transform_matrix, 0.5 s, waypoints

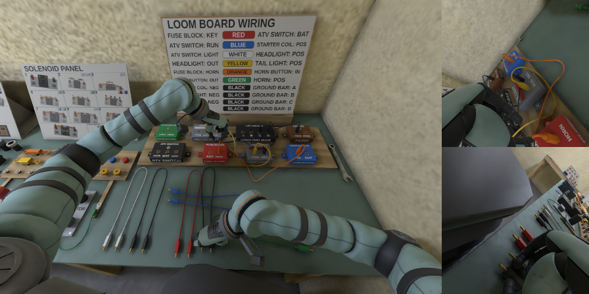R 231 84 9, 0 0 -100, -29 96 0, 10, tips 14 23 91, 14 56 92, 5 37 62. L 526 138 123, 10 3 -99, -34 94 0, 12, tips 13 -22 104, 13 -56 106, 6 -37 62. Base. Head 14 43. Camera 120 21 544, 64 18 -74, 24 -97 -2
right matrix: -0.958 -0.288 0.000 0.231 -0.288 0.958 -0.004 0.084 0.001 -0.004 -1.000 0.009; gripper: 0.010; thumb: 0.014 0.023 0.091; index: 0.014 0.056 0.092; middle: 0.005 0.037 0.062
left matrix: -0.935 -0.339 0.105 0.526 -0.338 0.941 0.033 0.138 -0.110 -0.005 -0.994 0.123; gripper: 0.012; thumb: 0.013 -0.022 0.104; index: 0.013 -0.056 0.106; middle: 0.006 -0.037 0.062
base: 0.000 0.000 0.000
head: 0.243 0.751

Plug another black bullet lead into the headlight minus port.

right matrix: -0.958 -0.287 0.001 0.232 -0.287 0.958 -0.004 0.078 0.000 -0.004 -1.000 0.002; index: 0.014 0.055 0.091; middle: 0.005 0.037 0.061
left matrix: -0.935 -0.339 0.105 0.527 -0.338 0.941 0.033 0.138 -0.110 -0.005 -0.994 0.123; thumb: 0.012 -0.022 0.104
